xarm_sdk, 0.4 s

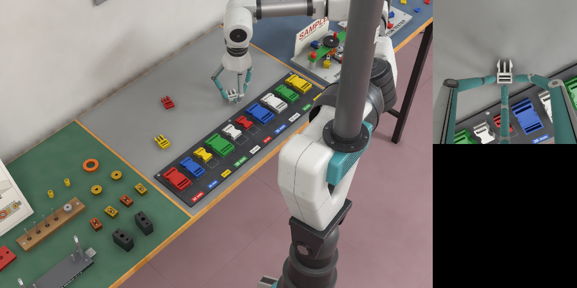R 482 -319 23, 6 -4 -100, -91 -42 -3, 30, tips 0 -29 199, 25 14 199, -6 3 199. Camera -310 765 1362, 41 -51 -76, -79 -61 -1
arm.set_servo_cartesian([481.6, -319.0, 23.0, -178.1, -3.5, -65.4])
arm.set_gripper_position(145)
arm.move_thumb(0.0, -28.6, 199.2)
arm.move_index(25.2, 14.5, 199.1)
arm.move_middle(-5.6, 2.9, 199.2)

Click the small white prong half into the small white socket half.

arm.set_servo_cartesian([481.1, -318.6, 13.6, -178.1, -3.5, -65.4])
arm.move_thumb(0.0, -28.7, 199.2)
arm.move_index(25.5, 14.0, 198.9)
arm.move_middle(-5.7, 3.0, 199.2)
